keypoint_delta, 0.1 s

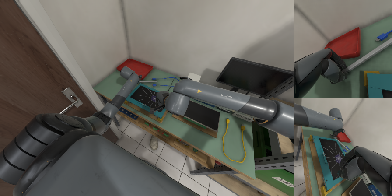R 74 471 327, -2 99 12, -14 -12 98, 11, tips 17 33 124, 25 60 124, 6 60 124, -13 40 66. L -117 584 662, 3 99 12, 4 12 -99, 9, tips 17 -33 123, 24 -58 125, 6 -59 124, -14 -43 57. Base. Camera 605, 0 78 62, 100 0 0

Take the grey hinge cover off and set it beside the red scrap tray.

R500500500t500500500i500499500m500500500r500501500 L500511499500498509501500492t502482494i499511496m500507497r500500500 B500500500
